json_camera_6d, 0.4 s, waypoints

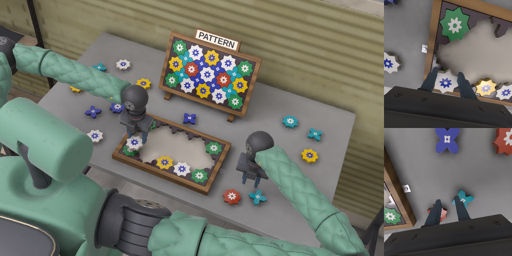R 203 187 1601, -4 65 76, 94 28 -18, 31. L -200 34 1699, -5 65 76, 92 33 -21, 46. Base. Camera 1384, 4 -65 -76
{"right": {"position": [0.203, 0.187, 1.601], "rotation": [0.334, -0.708, 0.622, 0.942, 0.281, -0.185], "gripper": 0.031}, "left": {"position": [-0.200, 0.034, 1.699], "rotation": [0.387, -0.688, 0.614, 0.920, 0.327, -0.215], "gripper": 0.046}, "base": [0.000, 0.000, 0.000]}

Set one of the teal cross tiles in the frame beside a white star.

{"right": {"position": [0.237, 0.204, 1.599], "rotation": [0.322, -0.711, 0.624, 0.946, 0.272, -0.178], "gripper": 0.031}, "left": {"position": [-0.153, 0.068, 1.683], "rotation": [0.398, -0.688, 0.606, 0.916, 0.334, -0.222], "gripper": 0.037}, "base": [0.000, 0.000, 0.000]}
